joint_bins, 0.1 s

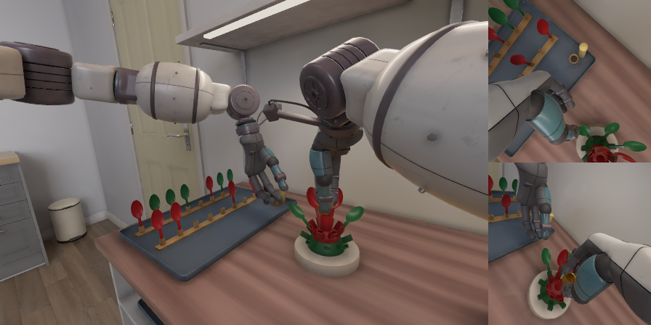R joints 95 26 -63 101 45 -81 43, 784 51 130, 0 0 -100, 93 37 0, 17, tips 22 39 152, 34 76 154, 9 76 153. L joints 125 44 -106 81 107 -71 108, 826 202 105, -15 -75 -65, -20 -62 76, 37, tips 21 -29 153, 33 -87 155, 9 -87 154. Torso joints 413. Base. Camera 348 -147 323, 70 68 -23, 68 -73 -7

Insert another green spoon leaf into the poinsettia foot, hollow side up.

128 128 128 128 128 128 128 5 129 130 128 128 128 128 128 127 128 135 128 123 131 116 119 137 80 128 128 128 128 128 128 128 128 128 128 128 128 128
